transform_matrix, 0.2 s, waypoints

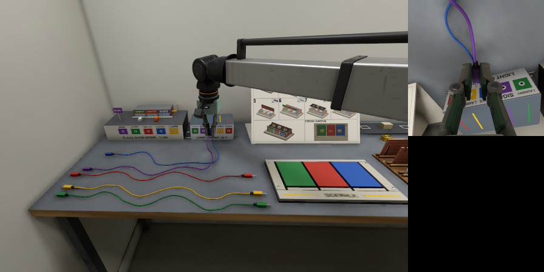R 678 -682 86, -2 -8 -100, 96 -27 0, 11. Base. Camera 660 -56 421, 6 -87 -49, -100 -5 -3
matrix: 0.272 0.962 -0.022 0.678 0.959 -0.273 -0.077 -0.682 -0.080 0.000 -0.997 0.086; gripper: 0.011
base: 0.000 0.000 0.000

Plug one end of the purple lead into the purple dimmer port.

matrix: 0.076 0.997 -0.006 0.699 0.994 -0.076 -0.080 -0.703 -0.080 0.000 -0.997 0.077; gripper: 0.000
